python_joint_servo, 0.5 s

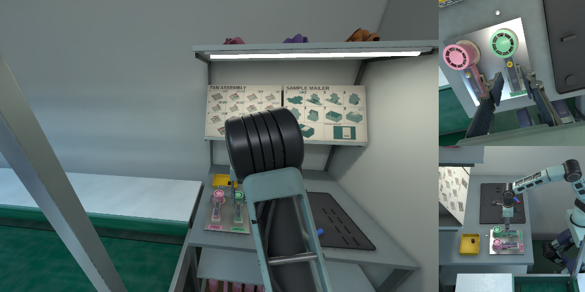R joints -27 26 -32 97 16 60 -2, 525 26 99, 1 0 -100, -13 -99 -1, 38. Torso joints 235. Camera 11 132 605, 91 -3 -42, -3 -100 0
arm.servo_j([-0.477, 0.459, -0.557, 1.696, 0.279, 1.054, -0.038])
arm.gripper.move(0.038)
torso.move(0.235)

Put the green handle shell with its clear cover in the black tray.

arm.servo_j([-0.488, 0.450, -0.550, 1.761, 0.278, 1.005, -0.035])
